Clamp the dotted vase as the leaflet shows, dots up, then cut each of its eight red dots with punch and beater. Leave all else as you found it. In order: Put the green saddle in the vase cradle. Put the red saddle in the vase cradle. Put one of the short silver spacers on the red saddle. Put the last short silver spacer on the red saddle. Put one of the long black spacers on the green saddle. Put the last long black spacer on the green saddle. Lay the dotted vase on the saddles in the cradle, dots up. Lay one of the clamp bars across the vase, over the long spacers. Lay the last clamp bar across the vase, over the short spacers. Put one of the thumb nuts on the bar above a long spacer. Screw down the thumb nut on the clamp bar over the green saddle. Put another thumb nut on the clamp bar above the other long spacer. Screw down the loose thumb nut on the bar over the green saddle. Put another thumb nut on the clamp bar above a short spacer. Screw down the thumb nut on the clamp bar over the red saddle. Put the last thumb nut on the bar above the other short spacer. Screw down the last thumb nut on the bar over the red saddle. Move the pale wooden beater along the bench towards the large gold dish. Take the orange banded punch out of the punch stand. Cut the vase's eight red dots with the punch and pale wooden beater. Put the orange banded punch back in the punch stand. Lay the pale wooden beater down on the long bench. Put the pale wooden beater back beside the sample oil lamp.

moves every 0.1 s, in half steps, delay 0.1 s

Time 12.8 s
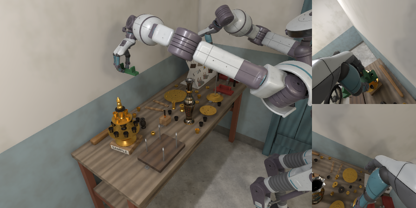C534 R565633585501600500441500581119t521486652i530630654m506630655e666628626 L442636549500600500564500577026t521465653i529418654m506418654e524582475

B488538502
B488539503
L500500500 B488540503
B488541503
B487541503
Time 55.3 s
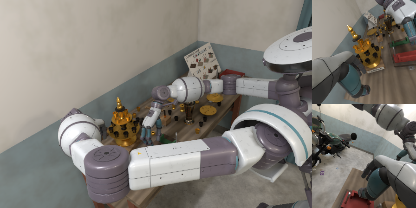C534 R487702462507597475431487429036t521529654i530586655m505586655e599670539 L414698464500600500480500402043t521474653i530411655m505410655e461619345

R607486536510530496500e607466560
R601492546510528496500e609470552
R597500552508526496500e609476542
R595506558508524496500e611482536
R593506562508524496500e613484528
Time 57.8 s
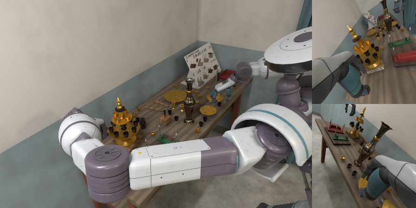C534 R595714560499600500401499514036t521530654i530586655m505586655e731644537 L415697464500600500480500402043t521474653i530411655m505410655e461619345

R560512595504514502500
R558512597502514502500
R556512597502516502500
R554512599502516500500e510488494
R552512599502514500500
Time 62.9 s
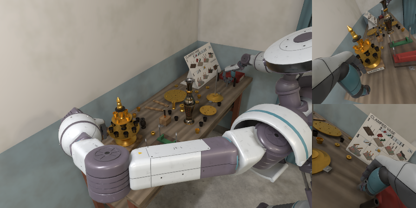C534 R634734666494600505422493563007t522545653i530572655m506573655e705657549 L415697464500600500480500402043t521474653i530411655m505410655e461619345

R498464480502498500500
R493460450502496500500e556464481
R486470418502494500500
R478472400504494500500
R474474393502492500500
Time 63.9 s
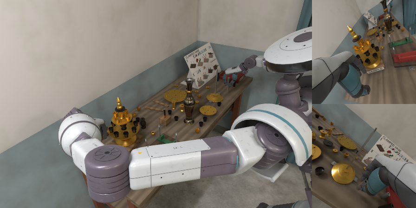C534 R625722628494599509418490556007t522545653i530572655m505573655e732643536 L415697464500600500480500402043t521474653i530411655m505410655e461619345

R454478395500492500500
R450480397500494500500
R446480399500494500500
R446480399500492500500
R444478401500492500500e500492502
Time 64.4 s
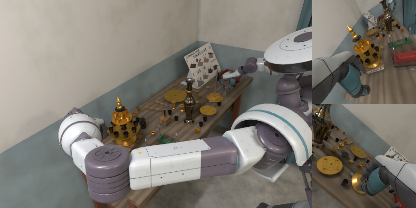C534 R612716601494599511415490552007t522545653i530572655m505573655e738641531 L415697464500600500480500402043t521474653i530411655m505410655e461619345

R442478403500492500500
R440478405500492500500
R438484405498494500500
R436482405498494500500
R436482407500492500500
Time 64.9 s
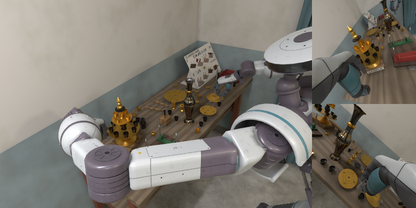C534 R597710575494599512412489546007t522545653i530572655m505573655e735641534 L415697464500600500480500402043t521474653i530411655m505410655e461619345

R434482407500492500500e455514531
R432482409500492500500e443512537
R430482410498492500500
R428484412498492500500
R428482414498492500500
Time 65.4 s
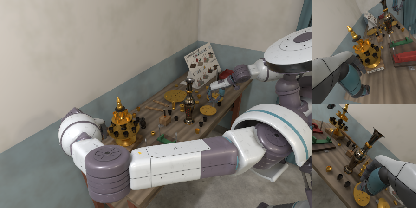C534 R579706551493599511409489540007t522545653i530572655m505573655e722645542 L415698464500600500480500402043t521474653i530411655m505410655e461619345

R428484414498492498500
R426484414500494498500e401522542
R424482414500494500500e393520538
R422484414498492500500e391520534
R422486416498492500500e383522529
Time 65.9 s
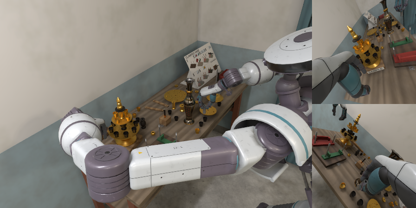C534 R560701528493599510407490534007t522545653i530572655m505573655e698652553 L415697464500600500480500402043t521474653i530411655m505410655e461618345

R422486418498492500500t501513496i500490496m501494497e376518523
R424486418498492500500e374516515
R422486418498492500500e372514509
R420484418498492502500e372512501
R422488418498494500500e372510495
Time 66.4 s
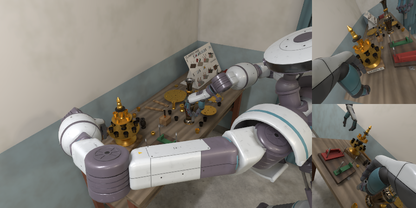C534 R540697506493599508404491528007t522545653i530571654m506573654e665657559 L415697464500600500480500402043t521474653i530411655m505410655e461619345

R422488420498494500500e374508489
R420488420498492502500e380506483
R420488420498492502500e381504477
R420488418496492502500e383500469
R422492418496492500500
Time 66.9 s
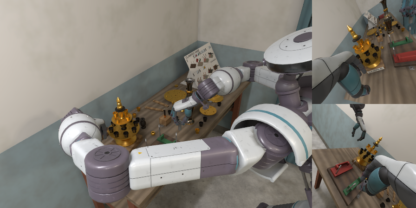C534 R518694484492600506403491522007t522545653i530571654m506573654e632658555 L415697464500600500480500402043t521474653i530411655m505410655e461619345

R422492420496492500500
R428494424496492502500
R436498431496494502500e421502462
R457508453498494502500
R477516474
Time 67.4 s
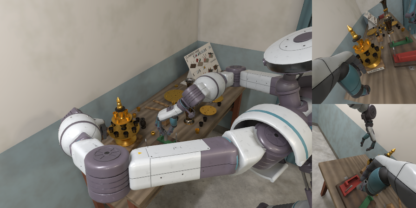C534 R499693464492600502402492516007t522545653i530571654m506573654e605659545 L415697464500600500480500402043t521474653i530411655m505410655e461619345

R494514492
hold
hold
R500500500
R500502500
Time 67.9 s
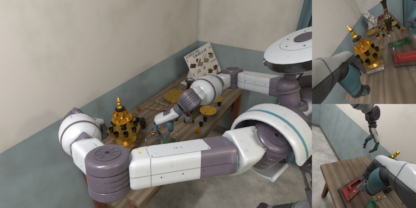C534 R496695460492600502401492514007t522545653i530571654m506573654e602661543 L415697464500600500480500402043t521474653i530411655m505410655e461619345

R500514500500500498500
R500526500502500496500
R500530500502500496500
R500524500502500496500
R500518500
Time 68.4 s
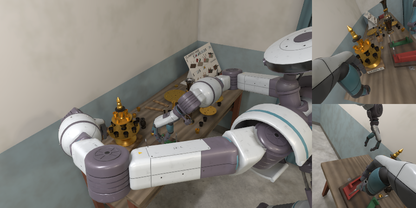C534 R496699460494600502401494514007t522545653i530571654m506573654e602663542 L415697464500600500480500402043t521474653i530411655m505410655e461619345

R500514500
R500512500
R500508500
R500504500
hold
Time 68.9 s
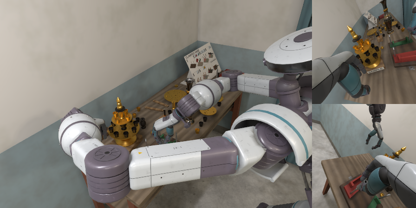C534 R496703460495600503401495514007t522545653i530571654m506573654e602665542 L415697464500600500480500402043t521474653i530411655m505410655e461619345

R500500500
hold
R500504500
R500522500e502504500
R500544500
R500560502
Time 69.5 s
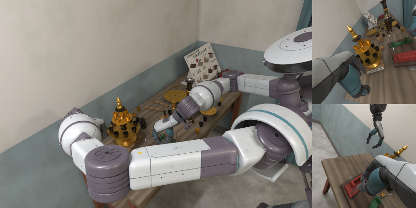C534 R496707460495600503401495514007t522545653i530571654m506573654e602665542 L415697464500600500480500402043t521474653i530411655m505410655e461619345

R502568502
R502564500e512532494
R500554500
R500536500
R502524500
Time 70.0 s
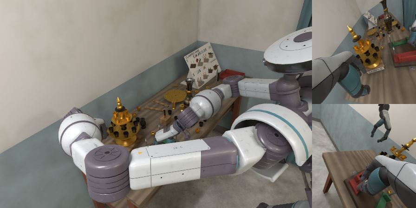C534 R496722460495600503401495514007t522545653i530571654m506573654e605674540 L415697464500600500480500402043t521474653i530411655m505410655e461619345

R500510500
hold
hold
hold
R500500500
hold
hold
hold
R500500500
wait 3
Rt501510497i499494498m500497499
Rt500503499i500498499m500499499
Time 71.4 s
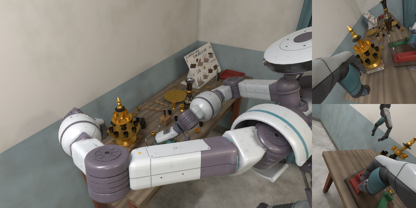C534 R496724460495600503401495514007t522545653i530571654m506573654e605676540 L415697464500600500480500402043t521474653i530411655m505410655e461619345

Rt500499500i500501500m500501500
hold
Rt500499500i500501500m500501500
Rt500499500i500501500m500501500
Rt500497500i500503500m500504500
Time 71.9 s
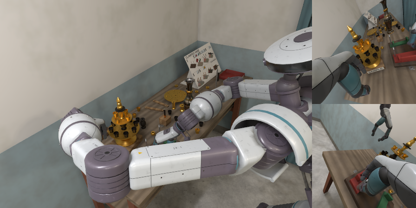C534 R496724460495600503401494514010t522543653i530573654m506574654e605676540 L415697464500600500480500402043t521474653i530411655m505410655e461619345

Rt500491500i500508500m500508500
Rt500489500i500511500m500511500
hold
Rt500495500i499505500m500504500
hold
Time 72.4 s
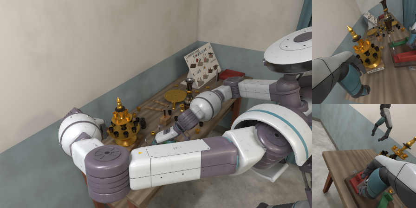C534 R496724460495600503401494514031t521533653i530584654m506585654e605676540 L415697464500600500480500402043t521474653i530411655m505410655e461619345

R500494500
R500472500t500498500i500501500
R502444500
R506418506t500499500e490452512
R512404516502504500500e496440520
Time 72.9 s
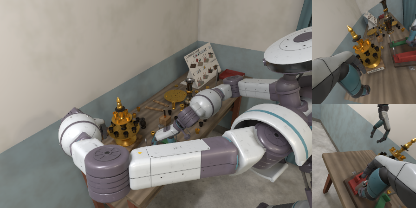C534 R496720460495600503401494514035t521531653i530586654m506586654e605673540 L415697464500600500480500402043t521474653i530411655m505410655e461619345

R531408537502510500500e519446528
R549430555500514500500e545462535
R566458571500518500500e569476540
R576482580502520500500e585490540
R580500582502522500500e595498536
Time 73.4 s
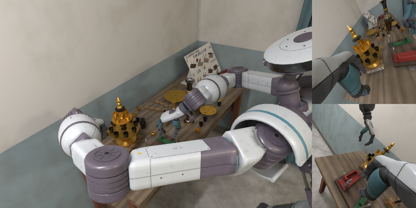C534 R506698471494600504403493523036t521530653i530586654m506586654e613662548 L415697464500600500480500402043t521474653i530411655m505410655e461619345

R580508582502522500500e601502532
R580512580502522500500e607502528
R580516580500520500500e609502522
R580518580500520500500e610500518
R580518582502520500500e612500512
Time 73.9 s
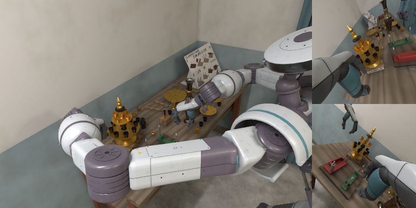C534 R527700493494600506409492542036t521530653i530586654m506586654e641662556 L415697464500600500480500402043t521474653i530411655m505410655e461618345

R578516582502520500500e612496506
R578516582500520500500e614492501
R578516582500520500500e614490495
R578516582500520500500e612488490
R576514582502520502500e610484486
